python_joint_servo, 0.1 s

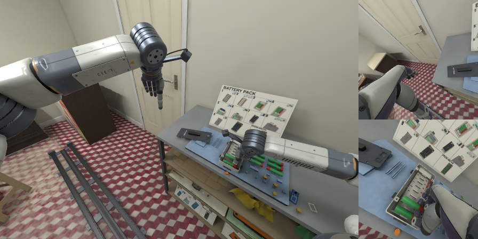R joints 43 80 -56 127 49 -85 99, 429 -380 40, -7 17 -98, 63 -75 -18, 5, tips 18 32 106, 18 61 108, 6 45 63, -10 43 56, -22 42 51. L joints 111 11 -83 82 -106 91 -110, 589 -40 341, 0 0 -100, -100 0 0, 96, tips 15 12 123, 21 -106 124, 4 -106 125, -13 -107 122, -28 -104 102. Torso joints 682. Base. Camera 136 -20 560, 79 -18 -58, -23 -97 0
right.servo_j([0.746, 1.401, -0.976, 2.223, 0.862, -1.482, 1.735])
right.gripper.move(0.005)
right.move_thumb(0.018, 0.032, 0.106)
right.move_index(0.018, 0.061, 0.108)
right.move_middle(0.006, 0.045, 0.063)
right.move_ring(-0.010, 0.043, 0.056)
right.move_little(-0.022, 0.042, 0.051)
left.servo_j([1.945, 0.189, -1.456, 1.429, -1.844, 1.593, -1.920])
left.gripper.move(0.096)
left.move_thumb(0.015, 0.012, 0.123)
left.move_index(0.021, -0.106, 0.124)
left.move_middle(0.004, -0.106, 0.125)
left.move_ring(-0.013, -0.107, 0.122)
left.move_little(-0.028, -0.104, 0.102)
torso.move(0.682)
base.move(0.000, 0.000, 0.000)

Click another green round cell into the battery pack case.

right.servo_j([0.728, 1.399, -0.988, 2.218, 0.840, -1.458, 1.738])
right.gripper.move(0.000)
right.move_thumb(0.018, 0.042, 0.101)
right.move_index(0.020, 0.049, 0.102)
right.move_ring(-0.010, 0.042, 0.056)
